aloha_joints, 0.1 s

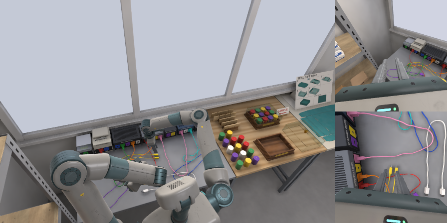R joints 106 24 -118 92 -76 81 -3, 622 -168 76, -9 -19 -98, -90 43 0, 30. L joints 154 13 -95 142 -63 102 -28, 366 154 403, 64 51 -57, 62 -79 0, 30. Torso joints 635. Base. Camera -183 212 1348, 61 -35 -71, -47 -88 3
[2.687, 0.229, -1.659, 2.484, -1.107, 1.772, -0.490, 0.23, 1.844, 0.412, -2.053, 1.599, -1.326, 1.412, -0.044, 0.23, 0.635, 0.000, 0.000, 0.000]

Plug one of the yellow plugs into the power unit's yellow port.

[2.687, 0.229, -1.659, 2.484, -1.108, 1.772, -0.489, 0.23, 1.840, 0.432, -2.060, 1.618, -1.338, 1.403, -0.043, 0.19, 0.635, 0.000, 0.000, 0.000]
